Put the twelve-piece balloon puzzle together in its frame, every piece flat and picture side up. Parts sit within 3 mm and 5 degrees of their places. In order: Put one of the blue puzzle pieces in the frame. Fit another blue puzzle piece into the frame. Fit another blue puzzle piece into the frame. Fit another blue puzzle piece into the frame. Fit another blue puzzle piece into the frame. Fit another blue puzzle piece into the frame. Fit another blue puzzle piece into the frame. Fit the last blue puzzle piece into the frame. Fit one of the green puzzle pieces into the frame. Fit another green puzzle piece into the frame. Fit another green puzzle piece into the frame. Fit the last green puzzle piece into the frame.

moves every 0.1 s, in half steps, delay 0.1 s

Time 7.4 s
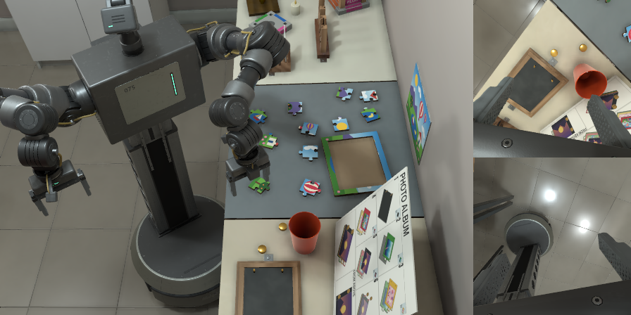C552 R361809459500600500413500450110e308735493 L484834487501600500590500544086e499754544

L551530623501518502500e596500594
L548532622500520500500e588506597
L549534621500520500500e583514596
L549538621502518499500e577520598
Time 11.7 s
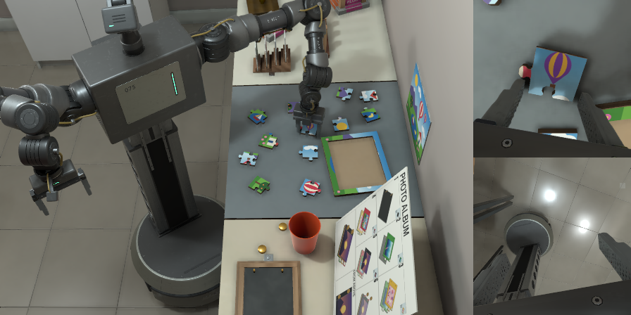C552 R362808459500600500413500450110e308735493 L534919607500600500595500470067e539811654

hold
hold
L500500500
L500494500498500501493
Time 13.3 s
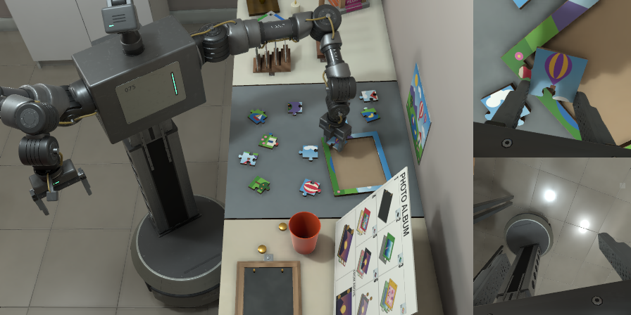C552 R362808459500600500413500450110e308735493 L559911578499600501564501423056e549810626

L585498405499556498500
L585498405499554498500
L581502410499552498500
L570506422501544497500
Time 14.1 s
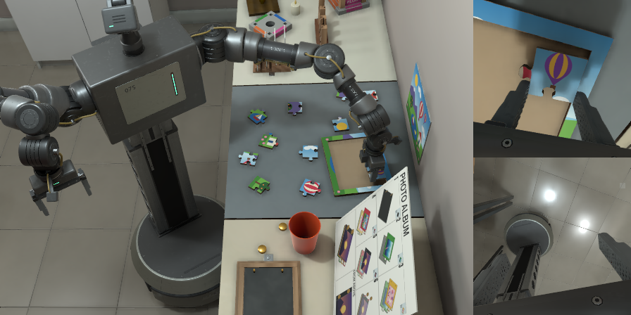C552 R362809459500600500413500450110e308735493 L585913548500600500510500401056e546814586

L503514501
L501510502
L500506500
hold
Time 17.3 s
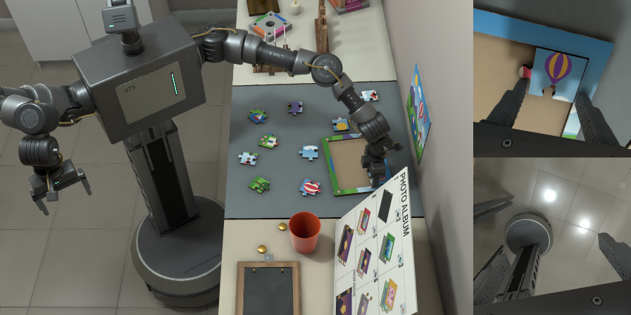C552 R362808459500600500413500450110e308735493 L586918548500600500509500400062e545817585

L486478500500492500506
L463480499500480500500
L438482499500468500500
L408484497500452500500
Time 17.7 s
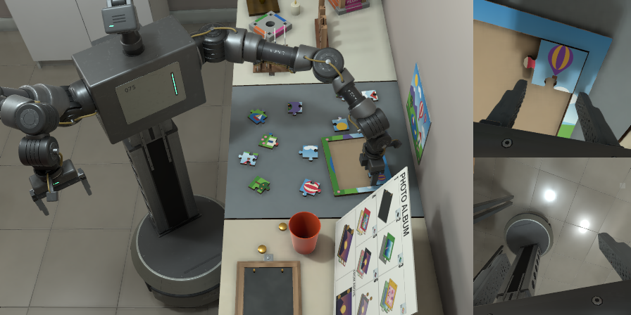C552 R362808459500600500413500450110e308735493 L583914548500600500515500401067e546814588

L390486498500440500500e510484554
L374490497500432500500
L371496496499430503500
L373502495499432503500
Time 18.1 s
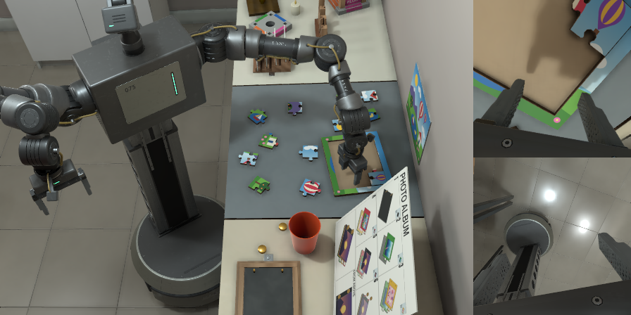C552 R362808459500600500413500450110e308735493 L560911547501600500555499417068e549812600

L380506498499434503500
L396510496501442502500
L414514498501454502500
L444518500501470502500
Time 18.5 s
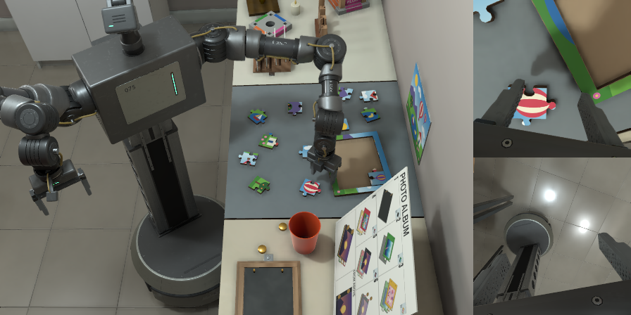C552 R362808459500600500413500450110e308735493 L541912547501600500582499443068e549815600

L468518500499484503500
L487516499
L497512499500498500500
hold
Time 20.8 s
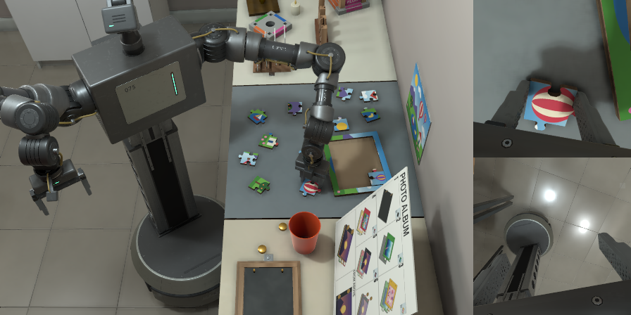C552 R362808459500600500413500450110e308735493 L533919546499600500590501455055e548819597

L503482501500504500500
L507482503500510500500
L521484505500526500500
L535484508500544500500
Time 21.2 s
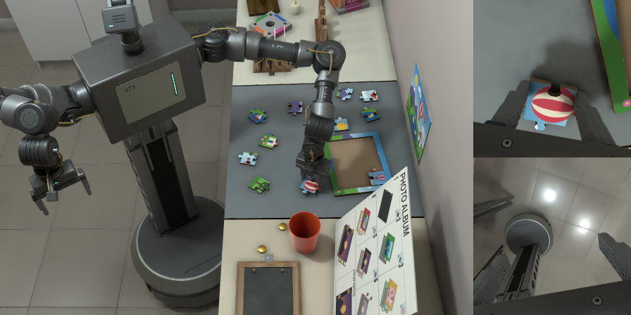C552 R362808459500600500413500450110e308735493 L534916547499600500586501449055e548817598

L551484511500564500500
L561484514500578500500
L568486514499588498500e504476517
L571488515499592498500e504478512
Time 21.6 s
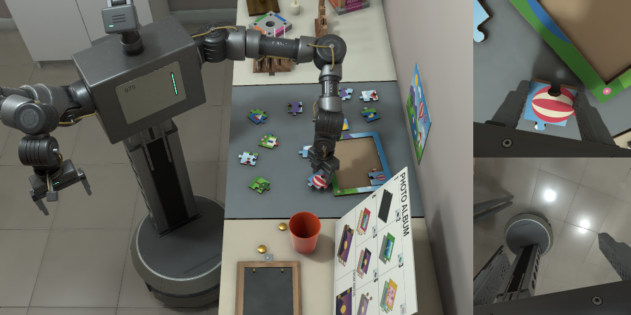C552 R362808459500600500413500450110e308735493 L544913549499600500558501419055e549815601

L571488515499592498500e503476508
L572490516500594500500
L572492516500594500500
L572494516500594500500
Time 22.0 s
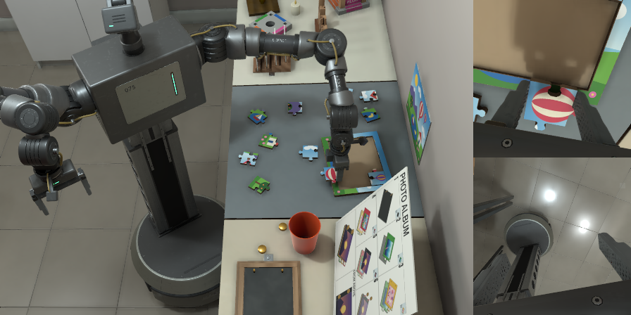C552 R362808459500600500413500450110e308735493 L557911552499600500500500400055e549810603

L571496515499594498500
L571496515499596498500
L571500515499596498500
L573500515502594499500
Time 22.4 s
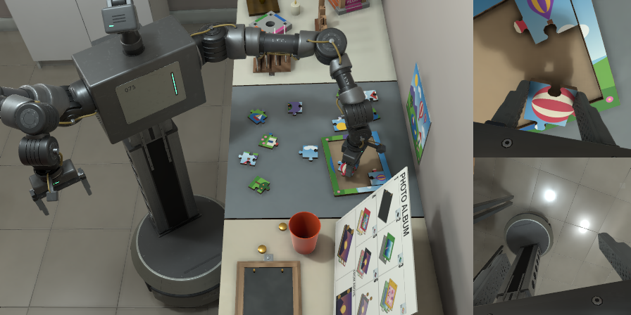C552 R362808459500600500413500450110e308735493 L571911555499600500441500419055e549809602

L571502515502592499500e496514476
L568504514500588500500e495518475
L556508515499576498500e498522480
L546508510499562498500e497518478
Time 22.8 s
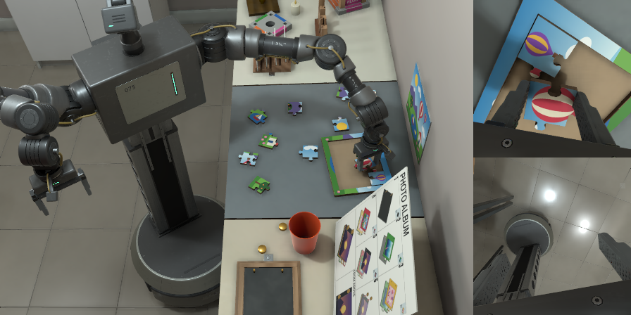C552 R362808459500600500413500450110e308735493 L585911558500600501406500467055e549810597

L529512507499540498500
L516514501500522500500
L506512501
L500512500500504500500
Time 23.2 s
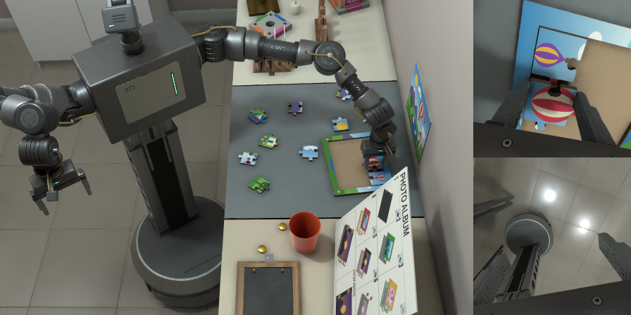C552 R362808459500600500413500450110e308735493 L590914559500600500400500491055e548813593

L500510500
hold
L500502500
hold
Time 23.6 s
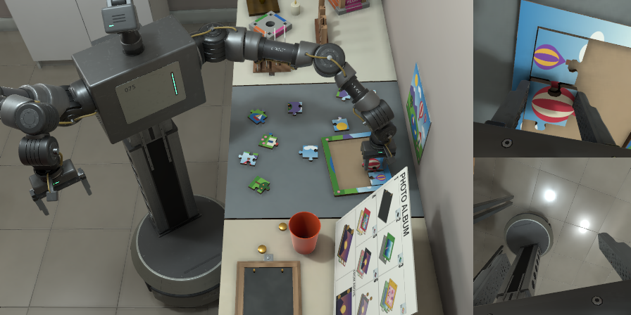C552 R362808459500600500413500450110e308735493 L590915559500600500400500492055e547815592

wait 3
L501500502502498499500
L503500501
L503504501
L500506500
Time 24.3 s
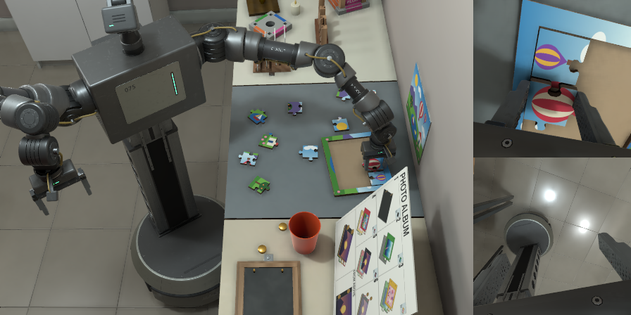C552 R362808459500600500413500450110e308735493 L591916559501600501400501491055e547815592

L498510501
L500510500
L500510500
L502506499
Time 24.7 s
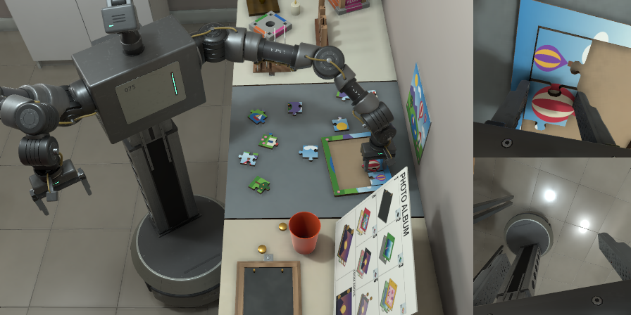C552 R362808459500600500413500450110e308735493 L591918559501600501400501491055e547816591

L500504500
hold
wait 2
L500500500500498500510
L500500500500498500506
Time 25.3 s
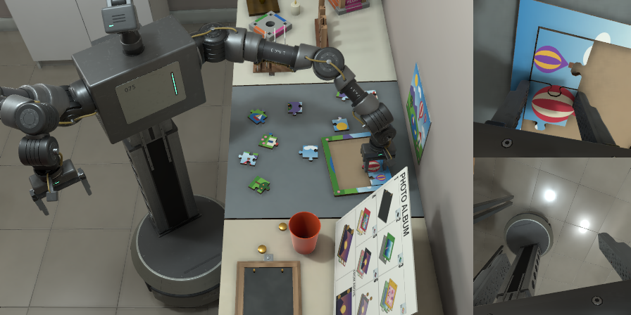C552 R362808459500600500413500450110e308735493 L591918559501600501400501491055e547817591

hold
hold
hold
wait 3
L500494500
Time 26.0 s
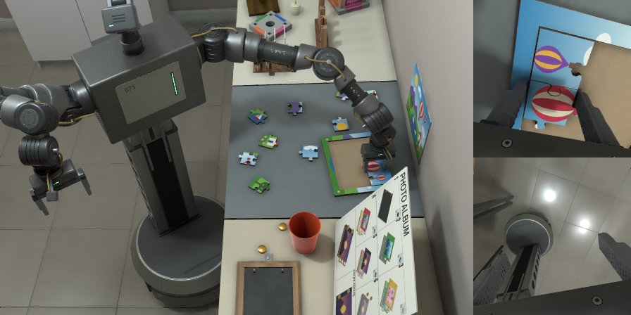C552 R362808459500600500413500450110e308735493 L591918559501600501400501490061e547817591

L498486501
L494482502500498500500
L487480506500492500506
L466482514500478500500
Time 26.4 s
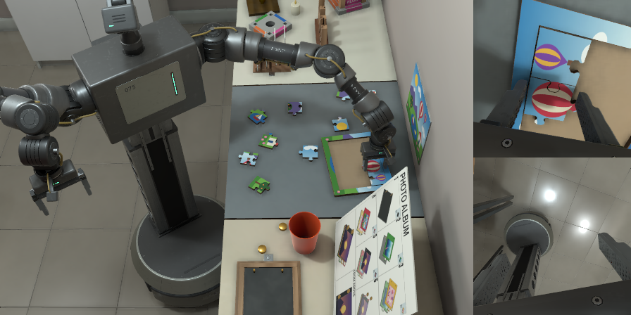C552 R362808459500600500413500450110e308735493 L590916559501600501401501489061e548815593

L444484524500462500500
L417486535500446500500
L400486545498434501500
L388488548498426501500
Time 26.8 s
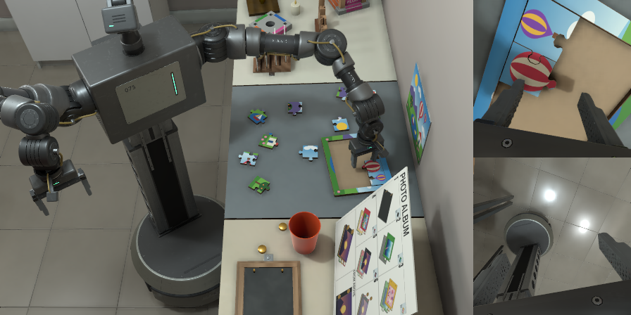C552 R362808459500600500413500450110e308735493 L578913564501600501407501463067e549812605

L381492550498422501500
L379498549498422501500
L379500549499422503500
L383504549499422503500
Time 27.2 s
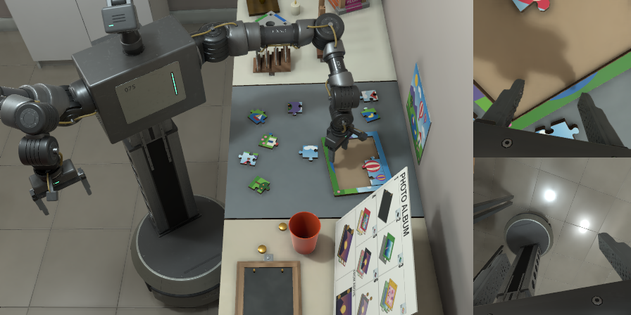C552 R362808459500600500413500450110e308735493 L553911575501600500443500418067e548812627

L386508547499426503500e492502535
L400512542501436502500
L422512532501448502500
L451516521501466502500
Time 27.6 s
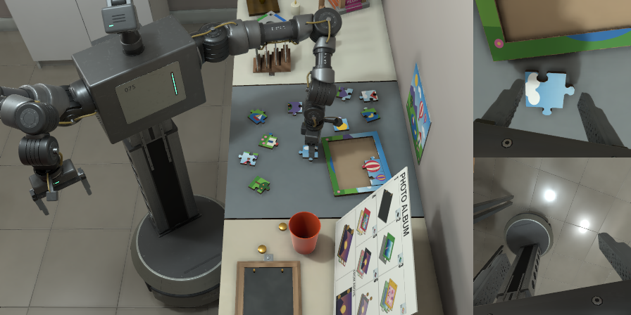C552 R362808459500600500413500450110e308735493 L535913582501600500479500402067e547812632

L472518512499482503500
L488516504
L497512502500498500500
hold
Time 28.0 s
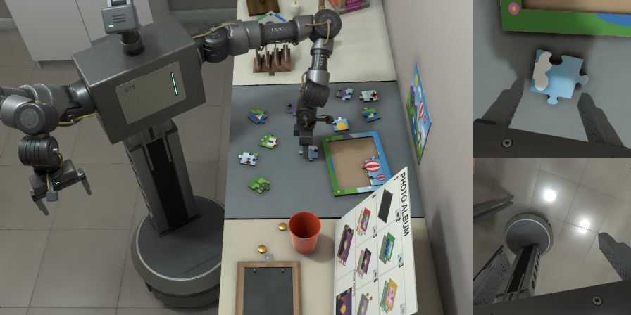C552 R362808459500600500413500450110e308735493 L530916584500600500491500400067e547813633

hold
hold
L500504500
L500510500501498502500
L500516500
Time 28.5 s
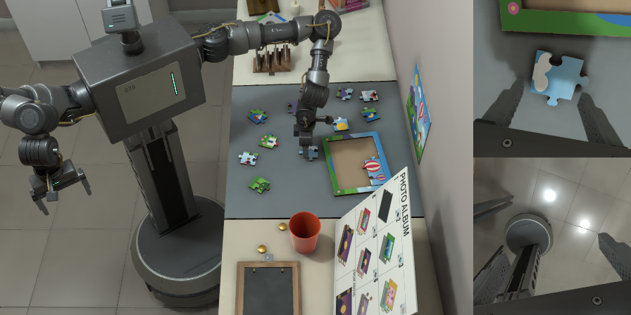C552 R362808459500600500413500450110e308735493 L530917584500600500491500400067e547814632

L500516500
L500512500
L499506498498500501484
hold
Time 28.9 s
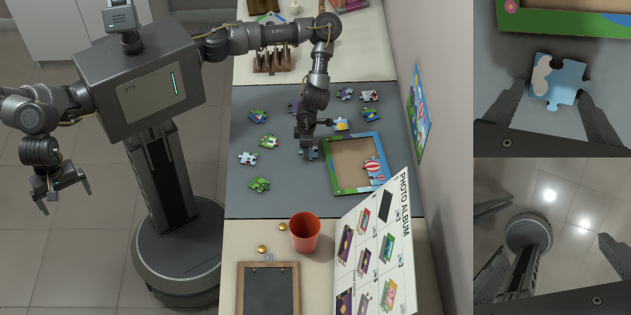C552 R362808459500600500413500450110e308735493 L530920584499600500492500400067e547815631

hold
hold
L500498500
L500492500
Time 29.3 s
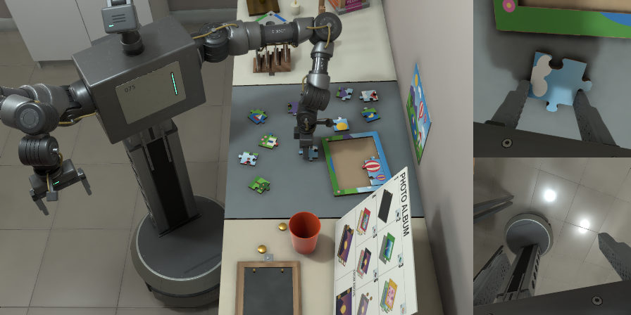C552 R362808459500600500413500450110e308735493 L530920584499600500492500400056e547815631

L500486500499500498493
L506480501499504498504
L516476499500510500500
L540476499500528500500
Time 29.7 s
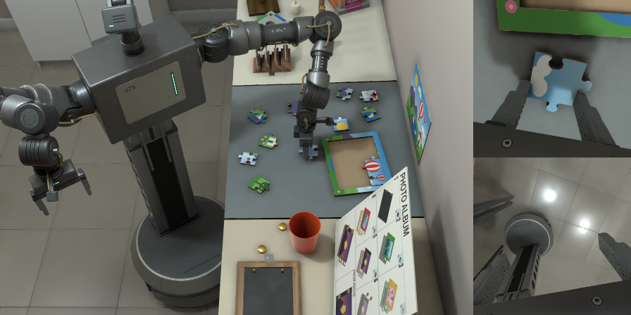C552 R362808459500600500413500450110e308735493 L530918584500600499491499400055e547814633

L567478498502546499500
L599480495502566499500
L622480494500582500500
L635484495500592500500
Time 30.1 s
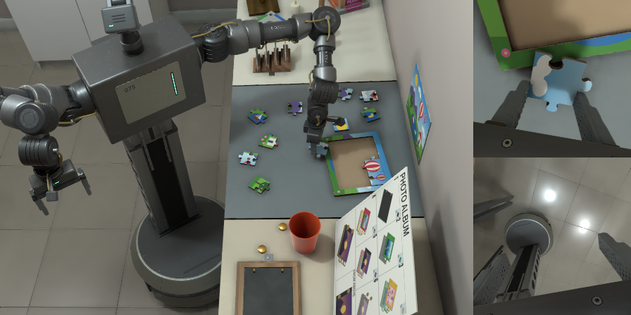C552 R362808459500600500413500450110e308735493 L542913583500600500464500407055e547812635

L639488494500596500500e507488471
L638492492501596497500e510488452
L632496491499592498500
L615502494501582497500
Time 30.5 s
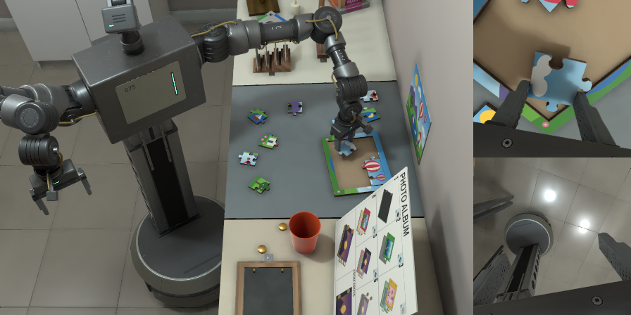C552 R362808459500600500413500450110e308735493 L571910582499600500413499451055e548810627

L591510495501566497500
L558516496501542497500
L532520500502524499500
L512518499
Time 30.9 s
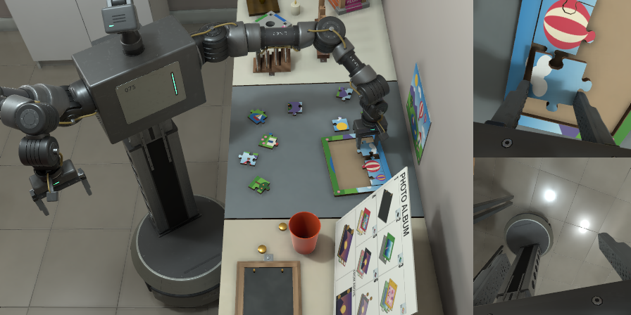C552 R362808459500600500413500450110e308735493 L588912581500600500401500488055e549812617

L503514501
L500508500
L500506500
hold
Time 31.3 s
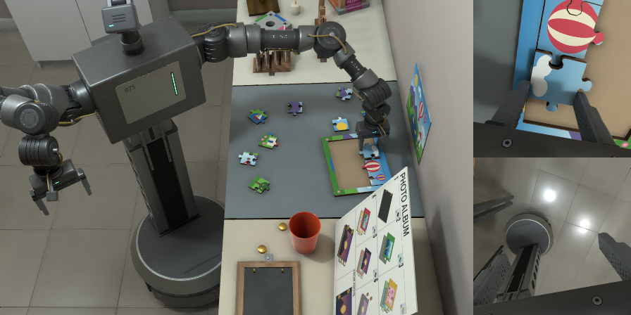C552 R362808459500600500413500450110e308735493 L588915581500600501400500491055e549813615

hold
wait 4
L500502500498502501500
L500504500
L500506500
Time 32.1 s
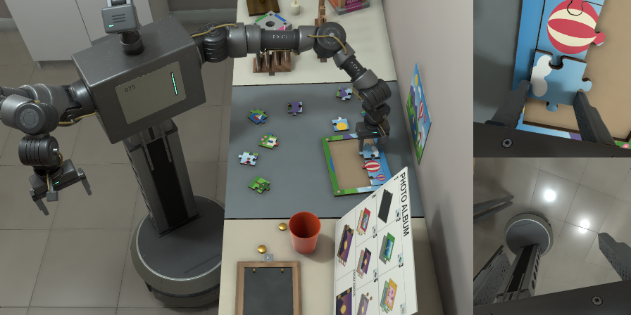C552 R362808459500600500413500450110e308735493 L588915581500600501400500491055e549813615

L500508500
L500510500
L500510500
L500508500
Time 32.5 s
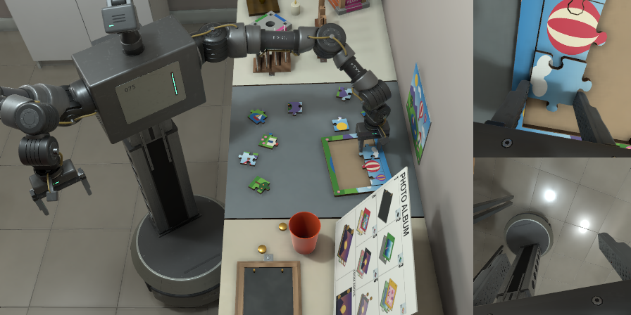C552 R362808459500600500413500450110e308735493 L589917581499600500400499491055e549814615

L500504500
hold
hold
L500500500502500499510
L500500500502500499506
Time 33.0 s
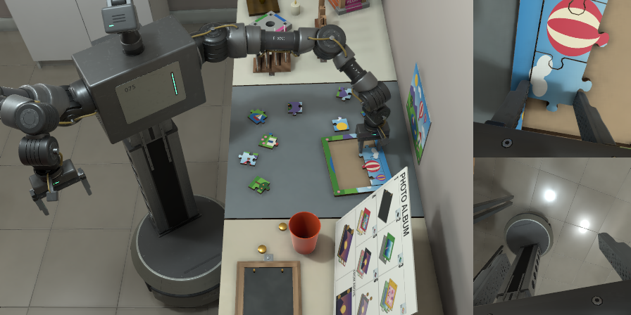C552 R362808459500600500413500450110e308735493 L589918581499600500400499491055e549815614

hold
hold
hold
hold
L498494501
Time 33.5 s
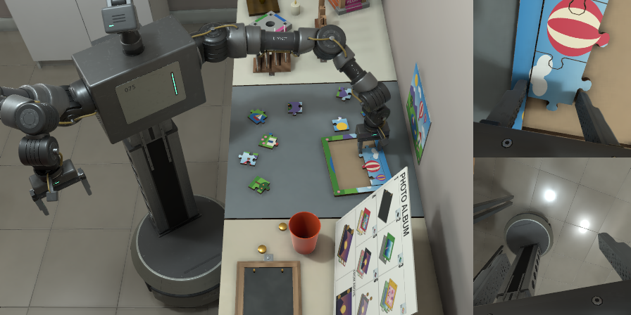C552 R362808459500600500413500450110e308735493 L589918581500600501400500491061e549815614

L498488501
L496480505
L491476511498500501506
L479476529
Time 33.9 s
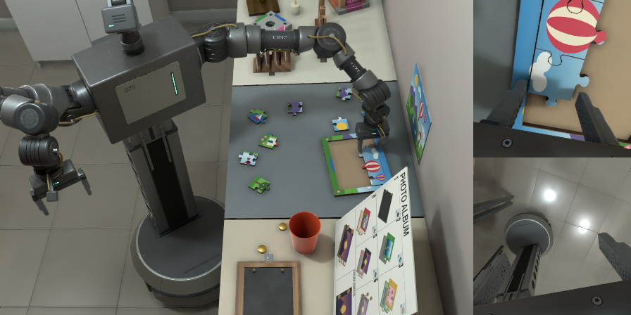C552 R362808459500600500413500450110e308735493 L588915582500600501400500491061e549813617

L466480550
L451484573
L440490590500498500500
L431494598
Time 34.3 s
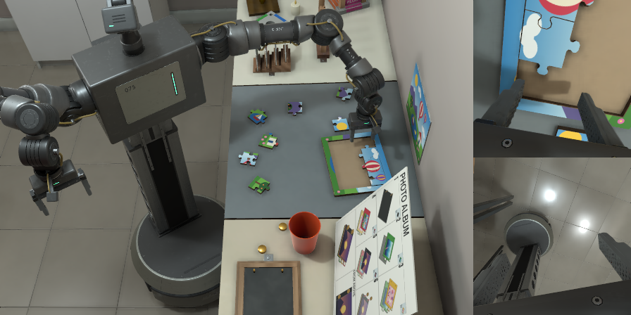C552 R362808459500600500413500450110e308735493 L581912592500600501400500491067e548810629

L433500597
L441506584
L453512566498500501500
L472518541
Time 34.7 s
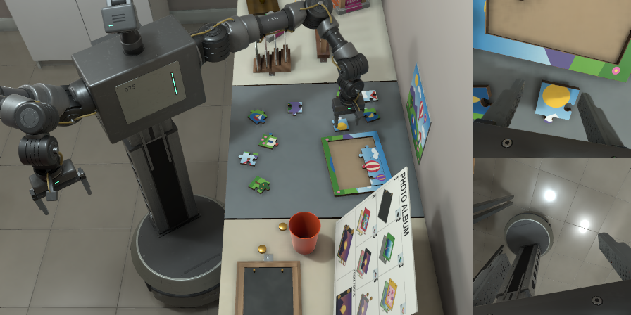C552 R362808459500600500413500450110e308735493 L568913611500600500400500490067e540809653

L483522524
L494518509
L498512504
hold
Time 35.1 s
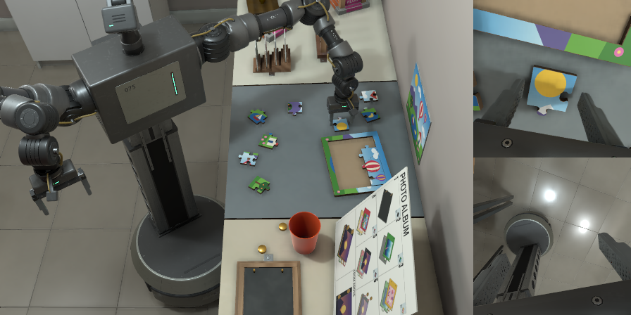C552 R362808459500600500413500450110e308735493 L566916614500600500400500491067e539809655

hold
hold
L501506497
L501512497
L500516500502500499500
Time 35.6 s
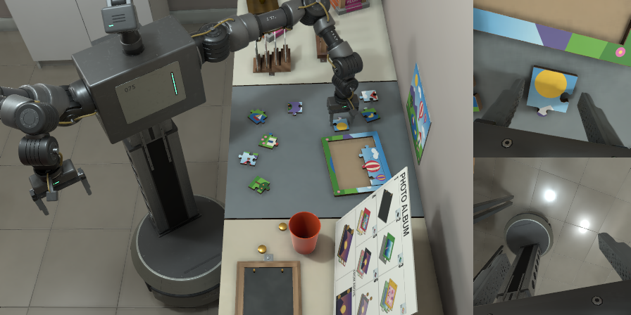C552 R362808459500600500413500450110e308735493 L566917614500600500400500490067e539810654

L500516500
L498512501
L500506500500500500484
hold
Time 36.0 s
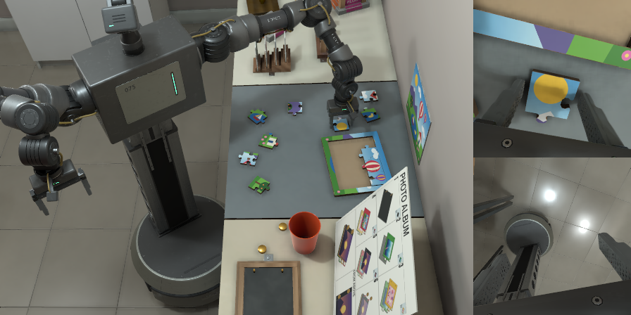C552 R362808459500600500413500450110e308735493 L566920614500600500400500490067e540810653

hold
hold
hold
L500494500500500500493
L500486500500500500504
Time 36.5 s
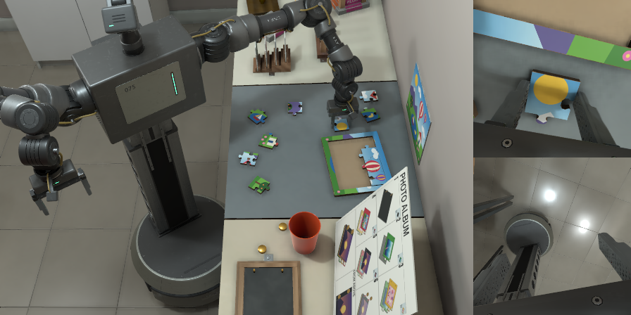C552 R362808459500600500413500450110e308735493 L566920614500600500400500490056e540810653

L502480499500498500500
L504478495500490500500
L513478487500474500500
L521480478500458500500
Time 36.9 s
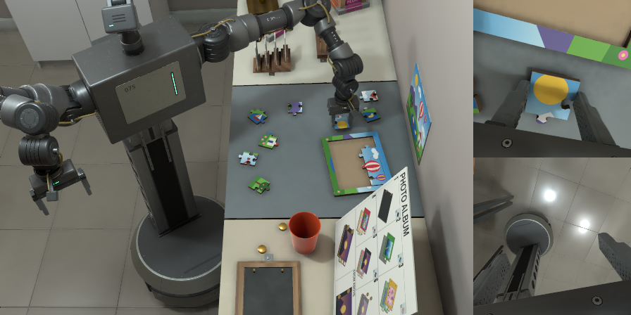C552 R362808459500600500413500450110e308735493 L566917614500600500401500488055e540810654

L532480468500440500500
L539482461500426500500
L544484458500418500500
L544488455500414500500
